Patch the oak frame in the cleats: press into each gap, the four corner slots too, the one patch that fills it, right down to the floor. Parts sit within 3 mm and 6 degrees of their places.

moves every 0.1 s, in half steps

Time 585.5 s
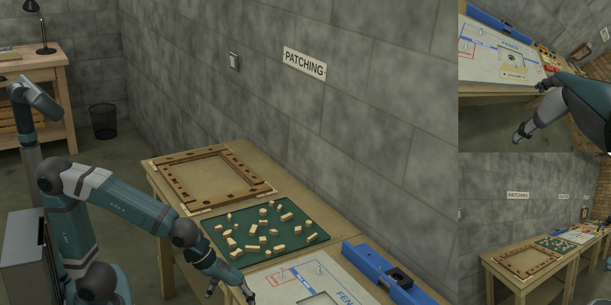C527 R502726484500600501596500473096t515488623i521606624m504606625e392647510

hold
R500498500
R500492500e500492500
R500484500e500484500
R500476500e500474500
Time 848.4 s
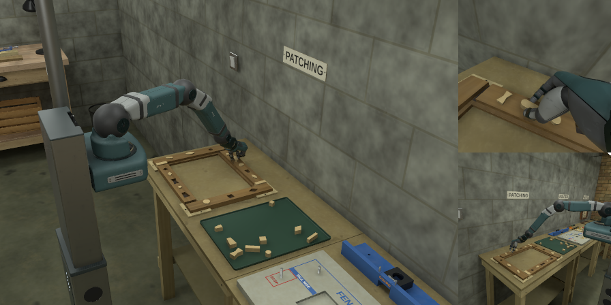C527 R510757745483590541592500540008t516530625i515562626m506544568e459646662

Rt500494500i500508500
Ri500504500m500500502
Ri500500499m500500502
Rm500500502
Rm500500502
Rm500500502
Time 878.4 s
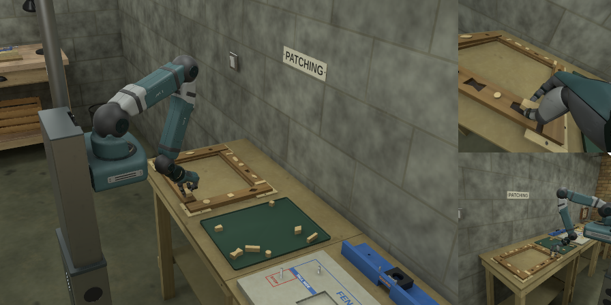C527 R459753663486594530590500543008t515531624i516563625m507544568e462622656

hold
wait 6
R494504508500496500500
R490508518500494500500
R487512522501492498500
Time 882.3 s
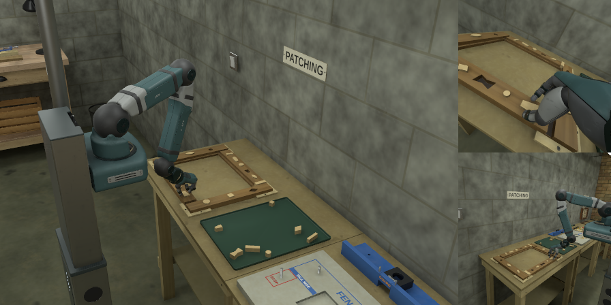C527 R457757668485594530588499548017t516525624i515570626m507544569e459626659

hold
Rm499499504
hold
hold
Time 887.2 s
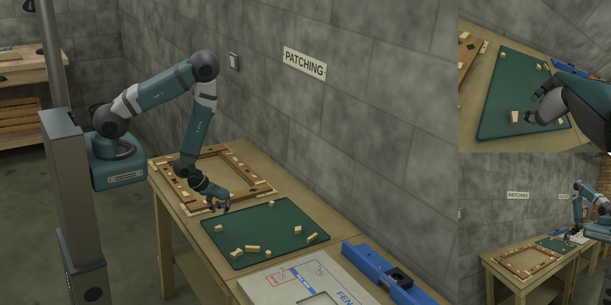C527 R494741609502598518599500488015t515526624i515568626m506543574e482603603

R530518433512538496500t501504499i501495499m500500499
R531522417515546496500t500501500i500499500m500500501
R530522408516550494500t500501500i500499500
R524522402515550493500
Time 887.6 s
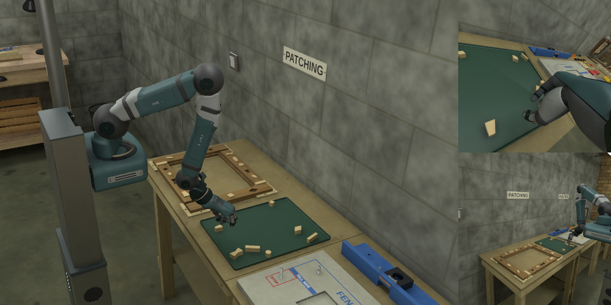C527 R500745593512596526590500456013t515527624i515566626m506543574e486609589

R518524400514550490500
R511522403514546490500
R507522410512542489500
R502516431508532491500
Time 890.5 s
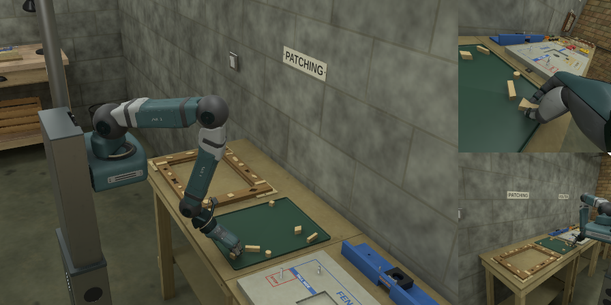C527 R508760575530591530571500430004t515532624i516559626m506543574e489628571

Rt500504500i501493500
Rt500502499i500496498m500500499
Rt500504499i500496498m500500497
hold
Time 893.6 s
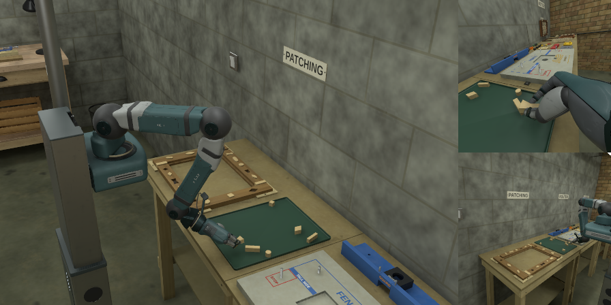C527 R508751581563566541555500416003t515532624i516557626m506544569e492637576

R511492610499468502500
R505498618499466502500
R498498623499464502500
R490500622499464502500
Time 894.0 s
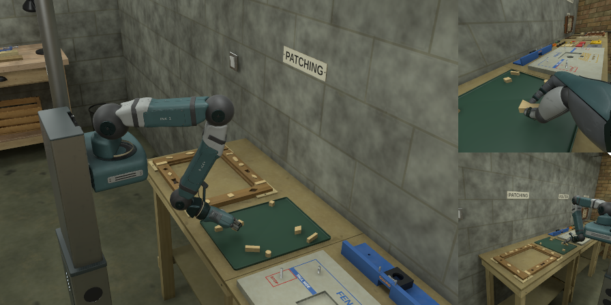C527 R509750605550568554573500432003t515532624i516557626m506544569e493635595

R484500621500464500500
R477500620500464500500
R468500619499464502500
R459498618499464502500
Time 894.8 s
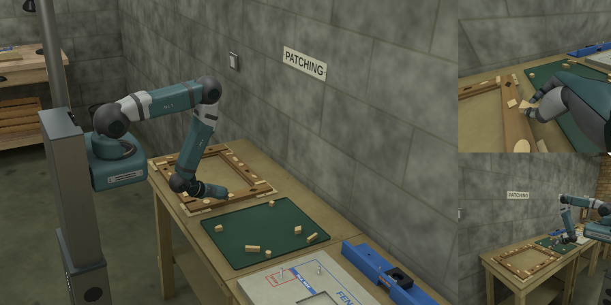C527 R493750652517570570597500476003t515532624i516557626m506544569e482633635

R425500601500464500500
R421498596498464499500
R414498591497464500500
R409498585499464502500
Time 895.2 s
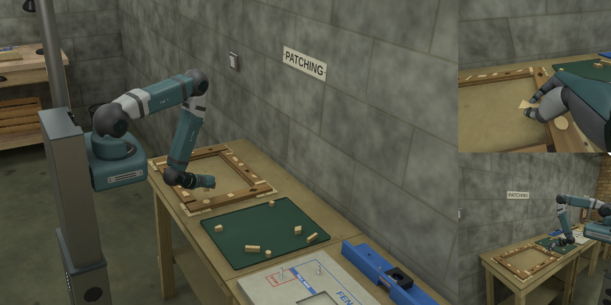C527 R477750671499571571600500501003t515532624i516557626m506544569e470632652

R402500581499464502500
R400500574500464500500
R399500564498466499500
R405500553498468499500
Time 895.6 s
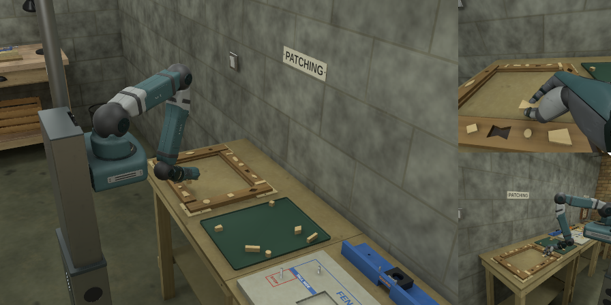C527 R456750686482571568597500526003t515532624i516557626m506544569e454632665

R428504537500476500500
R454510521500486500500
R479514510
R492512504
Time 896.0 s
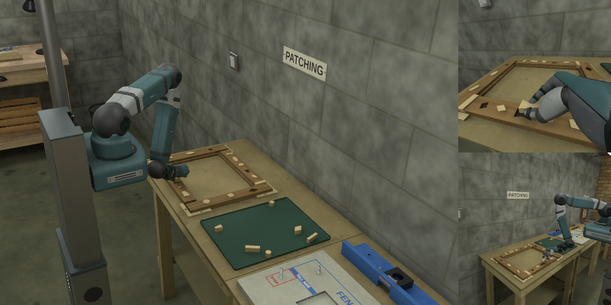C527 R445752691475572565593499537003t515532624i516557626m506544569e445633669

hold
R497502500500500500500
hold
R500500500
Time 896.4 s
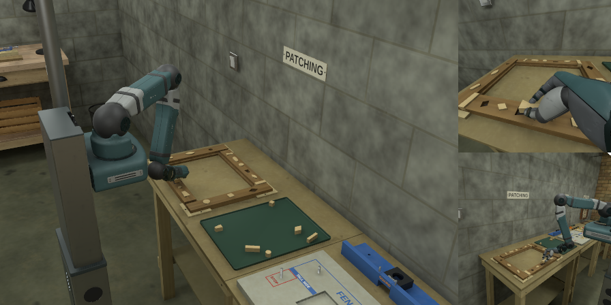C527 R445753691474572565593500537003t515532624i516557626m506544569e445634670

hold
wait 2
R497504508500498500500
R494508515
R493512517500496500500
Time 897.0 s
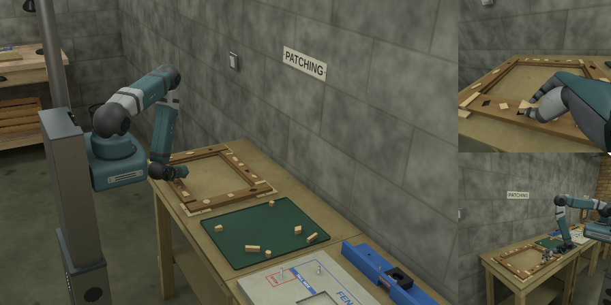C527 R444754693473572564592500539003t515532624i516557626m506544569e444634670

R494512515
R497508508
R500506503
R500504500
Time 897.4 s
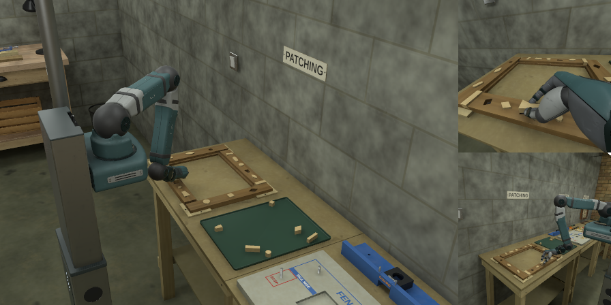C527 R444756695473572564592500540003t515532624i516557626m506544569e443636671

R498504499
hold
R501502498
hold
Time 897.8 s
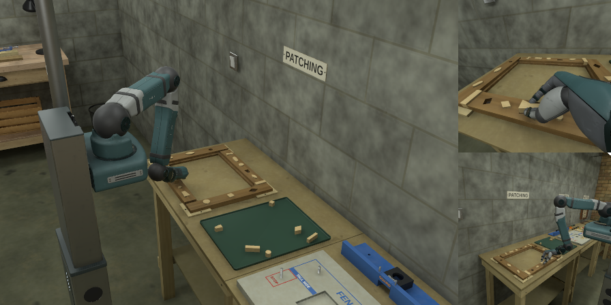C527 R444756695473572564592500540003t516532624i516557626m506544569e443637671

R500502497
R500502497
R500504500
hold
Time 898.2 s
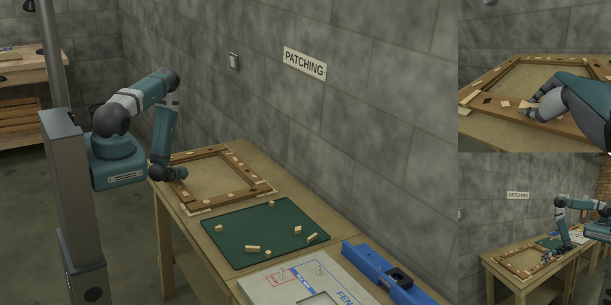C527 R444757695473572564592500540003t516532624i516557626m506544569e443637671

hold
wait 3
R501502498
R501504498
hold
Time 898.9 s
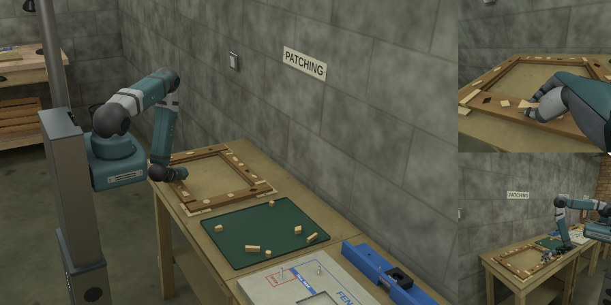C527 R444757695473572564592500540003t516532625i516557626m506544569e443637671

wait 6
R500500500
R498498499
hold
R499500502
hold
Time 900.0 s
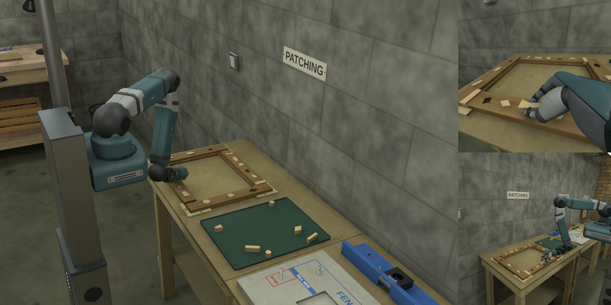C527 R444757695472572564592500540003t516532624i516557626m506544569e443637671

hold
R500502500
R498502499500500500500
R498502499
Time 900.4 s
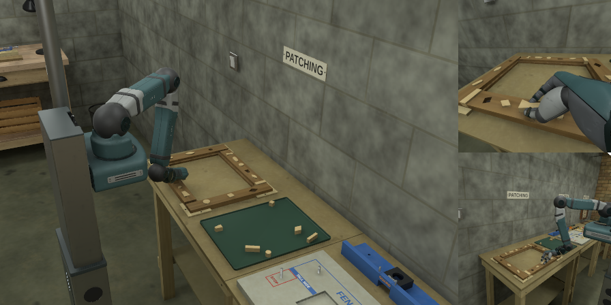C527 R443757695472572564592500540003t515532624i516557626m506544569e443638671

R500502500
hold
hold
hold
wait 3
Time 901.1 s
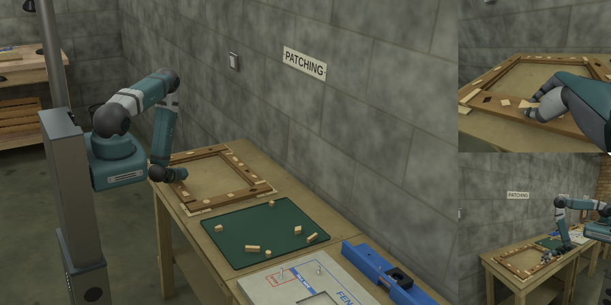C527 R443758695472572564592500540003t515532624i516557626m506544569e443638671

hold
Rt500502499i500499499
Rt500501500i500499500
Rt500498500i500502500
Rt500496500i499504500
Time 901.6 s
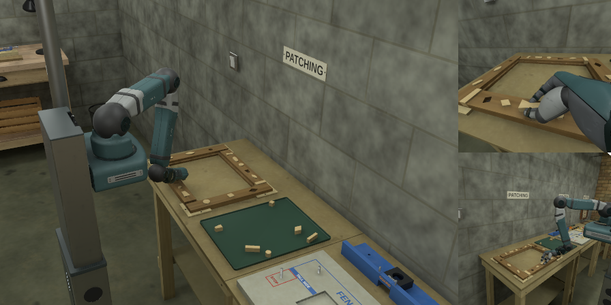C527 R443758695472572564592500540005t515531625i516558626m506544569e443638671

Rt500492500i499510500m500500501
Ri499509500m500500502
Rt500496500m500499503
Ri500502500m500499503
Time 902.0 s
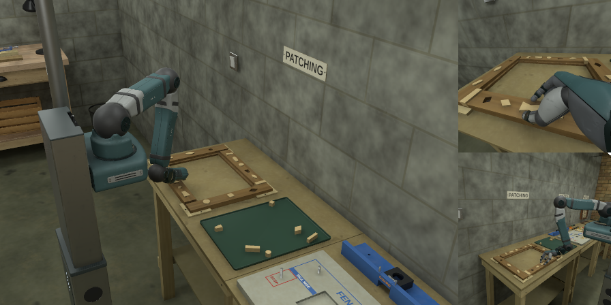C527 R443758695472572564592500540016t515524624i515567626m506543572e443638671

Rm500500502
Rt500502500m500501502
R500498500
R500490500
R498484499m500500501
R495478497
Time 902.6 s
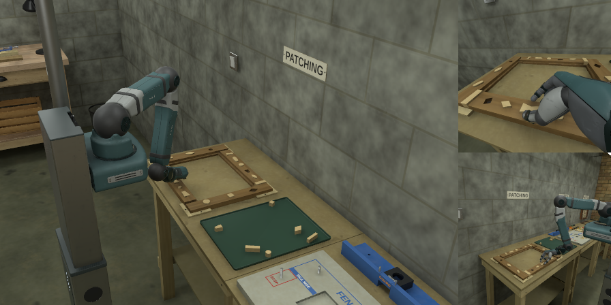C527 R443756695472572564592500540014t515526624i515568626m506544573e443636671

R485480494500496500500
R472490491500494500500
R472502491500494500500
R485512494
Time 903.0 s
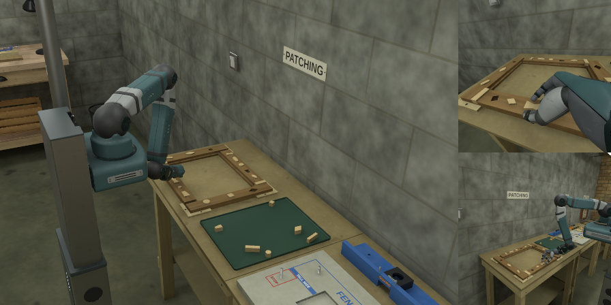C527 R439754693470572563590500543014t515526624i515568626m506543574e440635672

R495516497
R498516499
R500512500
hold
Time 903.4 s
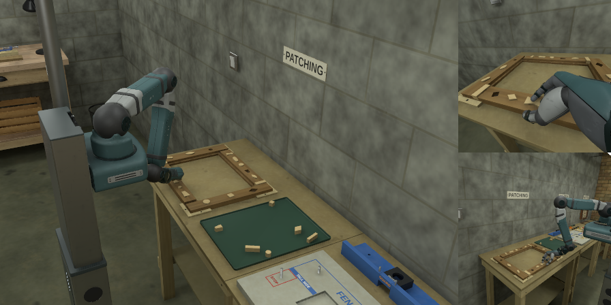C527 R438756693470571563590500543014t515526624i516567626m506543574e440638672

hold
hold
R503488500497500500500t500488500i499514500
R509472497496502499500t500482500i499524499
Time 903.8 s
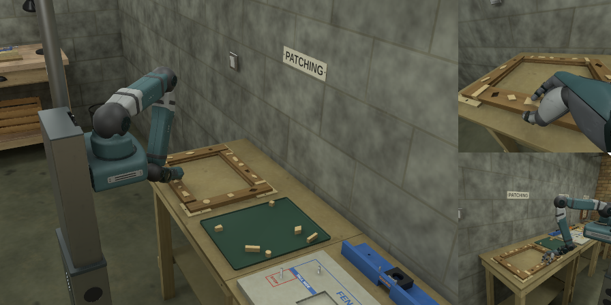C527 R439755693470572563590500543023t515521625i515574626m506543574e440637672

R535466492492506497500i500519499
R559470482486508495500i500508500
R584480473481512492500i500499500
R600490465477514491500
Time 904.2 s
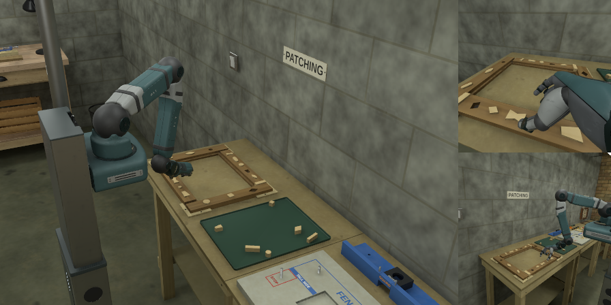C527 R452750689478579557593500537041t515508624i515586625m506543574e448626667

R609496456477516491500
R609498449479514492500
R604498441479514492500
R603498436479514492500
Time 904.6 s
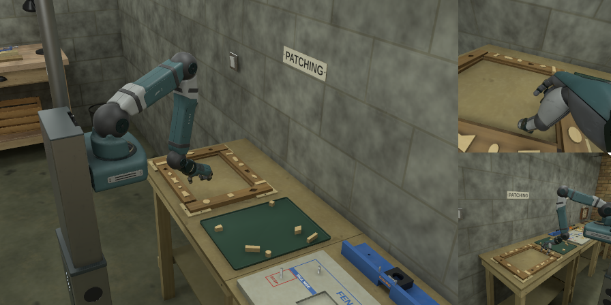C527 R474750678487588546596500527041t515508624i515585625m506543574e461619655

R599498428479514495500
R596498421479512495500
R590498416481512496500
R586498411481512496500
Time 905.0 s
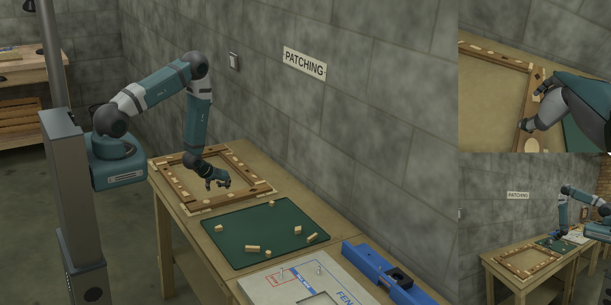C527 R493750662493594534598500519041t515508624i515585625m506543574e472614641

R581498405481512496500
R577498400483512496500
R570498395483512496500
R564500391482510497500
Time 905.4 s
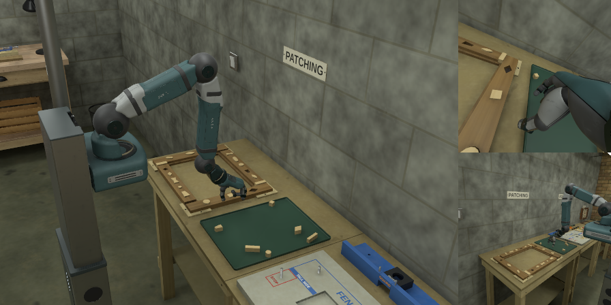C527 R506750645497597524599500511041t515508624i515585625m506543574e480611626

R559500387481510499500
R554498384484510499500
R546498378484510499500
R538500375484510499500
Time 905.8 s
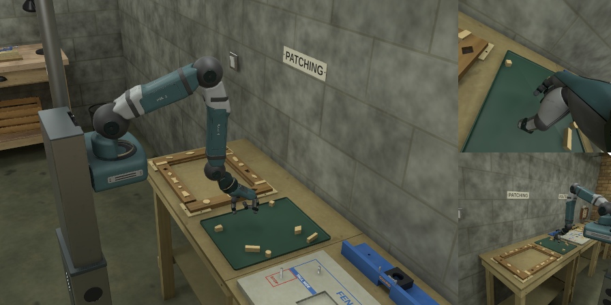C527 R518750618500599511600500503041t515508624i515585625m506543574e485610609

R531502375484510499500
R524502375484510499500
R515502377484510501500
R509502382484510501500
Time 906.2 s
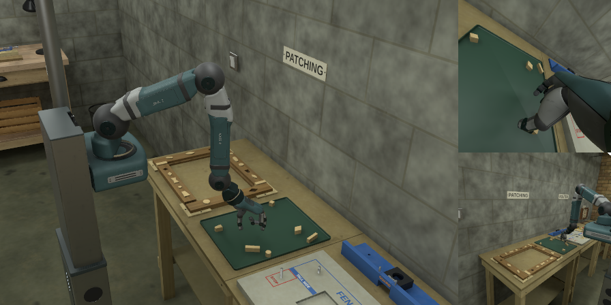C527 R523750594500600500600500496041t515508624i515585625m506543574e486610593

R505502409
R501502440493504500500
R499500470496502499500
hold
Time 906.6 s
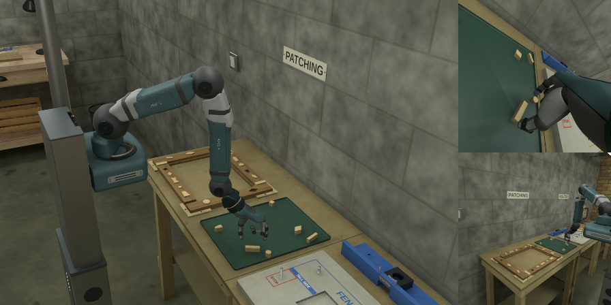C527 R523750583500600496600500494041t515508624i515585625m506543574e486610584

hold
hold
hold
R500504497
R500512497
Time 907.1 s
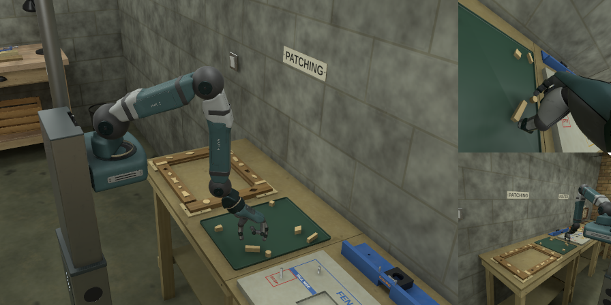C527 R523751583500600496600500494041t515508624i515585625m506543574e486610584

R500522500
R500528500
R500532500
R500532500
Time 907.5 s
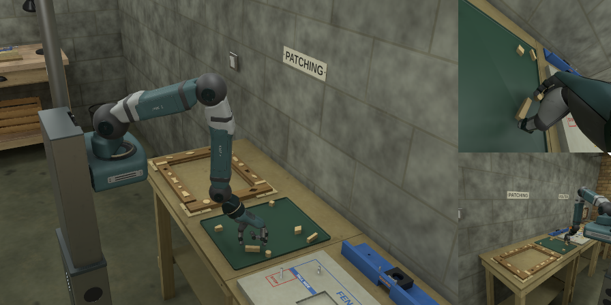C527 R523757582500600496600500494041t515508624i515585625m506543574e488615584

R499526502
R500516500
R500508500
hold
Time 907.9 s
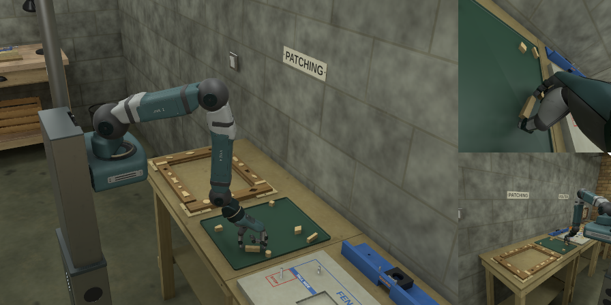C527 R523760583500600496600500494041t515508624i515585625m506543574e489619583

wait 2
Rt500505500i500494500
hold
Ri500494500
Rt500504500i500495500
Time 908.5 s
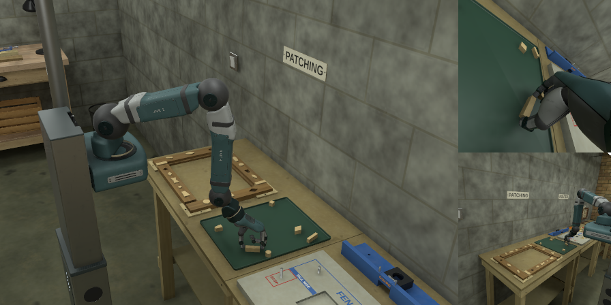C527 R523760583500600496600500494035t515512624i515580625m506543574e489619583

Ri500495500
Rt500503500i500495500
Rt500502500i500497500m500500499
Rt500503500m500500497
Rt500505500i501496500
Rm500500497
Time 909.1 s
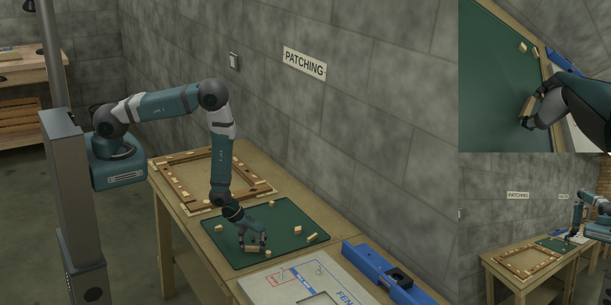C527 R523760583500600496600500494032t515513625i515577625m506543571e489619584

Rm500500497
hold
hold
hold
R500500500503504500500
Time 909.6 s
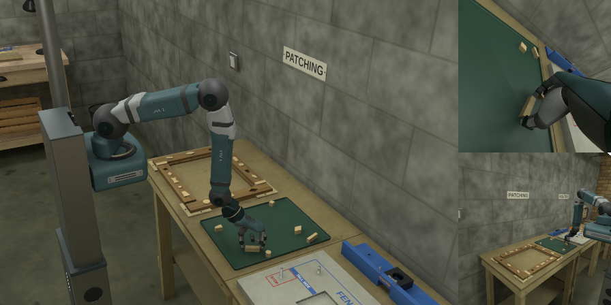C527 R523760583500600496600500493032t515514625i515577626m506543569e489619584

R500502497507510500500
R500502497513520499500
R498502496518526498500
R498502496521530495500
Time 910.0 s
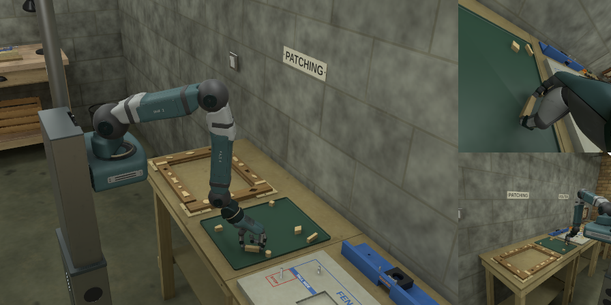C527 R523760582501600504598500481031t515514625i515577626m506543569e489620583

R498502496522532493500
R498502496523534492500
R498502496523532492500
R498502496521530490500
